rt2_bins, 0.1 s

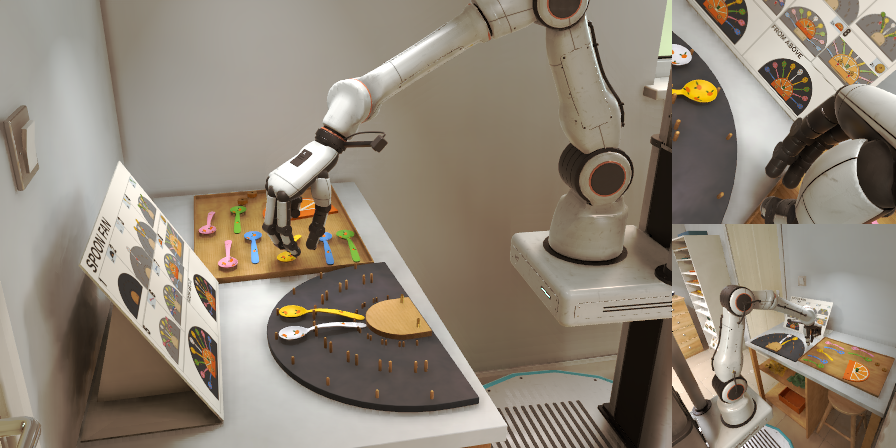R 668 48 75, 1 1 -100, 92 39 1, 19, tips 21 46 176, 33 86 178, 9 87 178, -14 57 94, -30 55 85. Base. Camera 732 1252 627, -10 -91 -39, -99 12 -2

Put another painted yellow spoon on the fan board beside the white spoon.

0 130 115 127 128 128 113 219 128 128 128 128 128 128 128 128 128 128 128 128 128 128 128 128 128 128
